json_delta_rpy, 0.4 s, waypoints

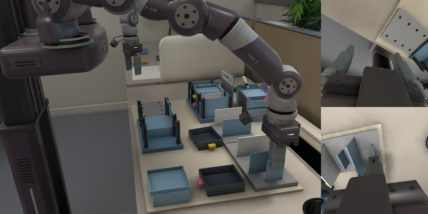R 566 -366 83, 0 1 -100, 0 -100 -1, 2. L 242 339 176, -1 -1 -100, 34 -94 0, 94. Base. Camera 194 -982 534, 11 92 -39, 99 -14 -5

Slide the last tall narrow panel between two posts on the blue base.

{"right": {"position": {"x": 0.2, "y": -1.2, "z": 5.6}, "rotation": {"roll": -0.2, "pitch": -0.1, "yaw": 0.0}, "grip": 0.00}, "left": {"position": {"x": -0.1, "y": 0.0, "z": 0.0}, "rotation": {"roll": -0.1, "pitch": 0.0, "yaw": 0.0}}, "base": {"forward": 0.0, "left": 0.1, "turn_left": 0.0}}
